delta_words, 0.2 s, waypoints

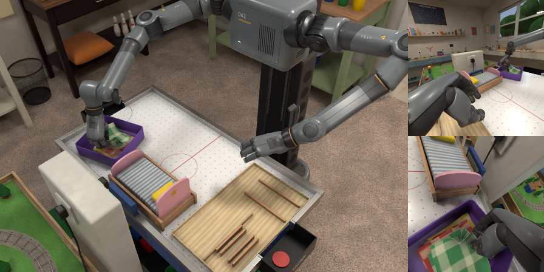R -421 1009 1048, 7 94 35, -18 35 -92, 2, tips 15 39 122, 24 57 124, 6 58 126, -13 52 121. L 115 893 865, -41 81 42, 87 21 46, 24, tips 17 -26 124, 25 -67 125, 6 -67 124, -14 -67 121. Base. Camera 1070, -3 69 72, 100 4 0

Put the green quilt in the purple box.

R right 0 tipaway 0 close 2t504514495i499493497m500495497r500504501 L right 0 close 1t500500500i500499500m500500500r500500500 B500500500
